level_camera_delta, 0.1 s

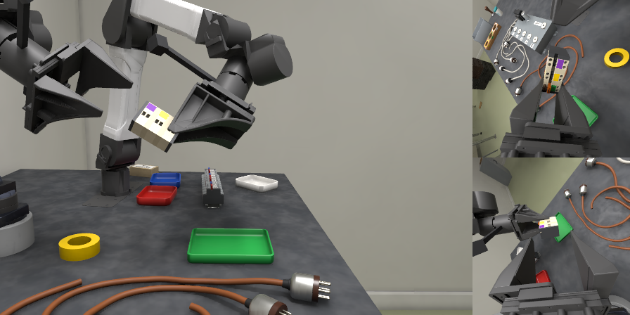R -164 19 481, 83 56 1, -34 51 -79, 66. L -87 68 501, -30 59 -76, -42 63 65, 24. Camera 264, 1 20 98, 100 -3 0

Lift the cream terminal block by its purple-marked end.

R499500501499499500500 L498499499499499502495
